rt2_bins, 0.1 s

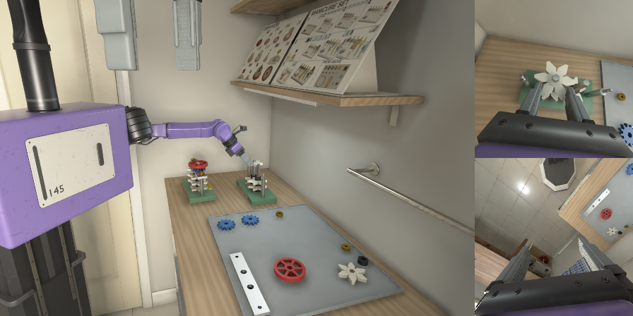R 508 -166 581, 0 0 -100, 0 100 0, 94. L 259 759 156, 51 40 -76, 62 -78 0, 46. Base. Camera 702 -416 572, -37 88 -30, 92 39 1

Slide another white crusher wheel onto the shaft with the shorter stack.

0 128 128 128 128 128 128 0 128 128 119 128 128 128 157 128 128 128
